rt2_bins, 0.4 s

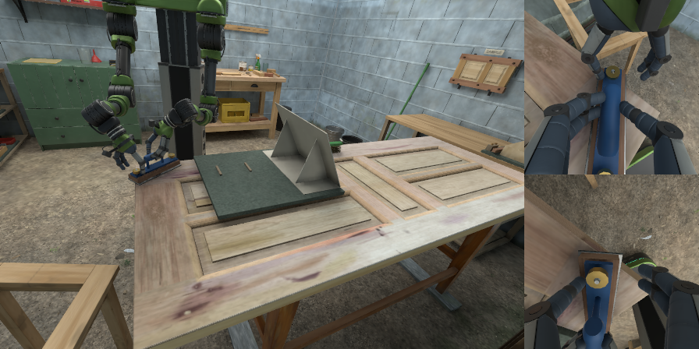R 639 14 850, -16 6 -98, -34 -94 0, 73, tips 0 -46 146, 12 45 147, -12 45 147. L 580 69 888, 55 -30 -77, -50 -87 -2, 19, tips 0 18 144, 12 -16 145, -12 -19 146. Base. Camera 1484 500 1373, -86 4 -51, -2 99 10

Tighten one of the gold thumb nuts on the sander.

0 131 130 128 128 129 133 115 128 131 128 128 125 128 128 125 128 128 128 128 128 128 128 248 128 128 128 128 128 128 128 128 128 128 128 128
